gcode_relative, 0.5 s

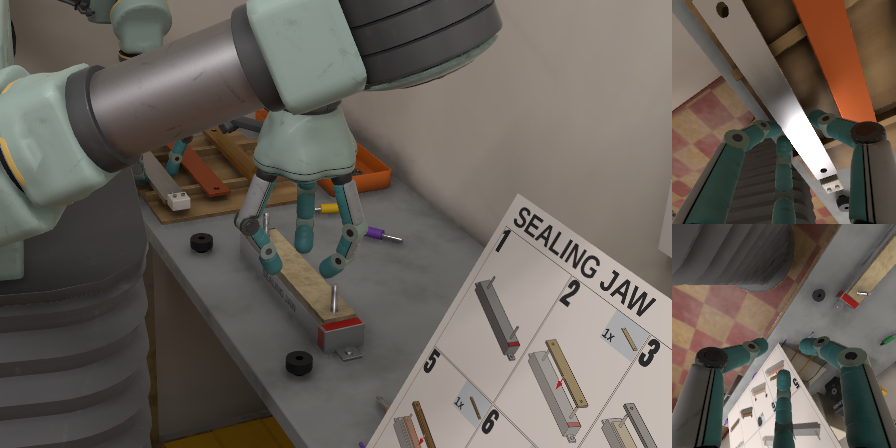R 352 -73 199, 0 0 -100, 97 24 0, 41, tips 0 -29 146, 25 14 146, -25 14 147. L 260 528 30, -1 0 -100, 98 19 -1, 27, tips 0 40 147, 9 -6 147, -11 -7 147. Base. Camera 132 -972 688, 24 86 -44, 97 -25 4

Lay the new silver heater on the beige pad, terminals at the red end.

T1 G91 G1 X0.0 Y0.0 Z0.0 A0.0 B0.0 C0.0 S41.4
T2 G91 G1 X0.0 Y0.0 Z0.0 A0.0 B0.0 C0.0 S22.0
T2 M100 (thumb) 0.0 -30.8 -12.4
T2 M100 (index) -30.3 17.4 -30.2
T2 M100 (middle) 30.9 17.7 -29.4
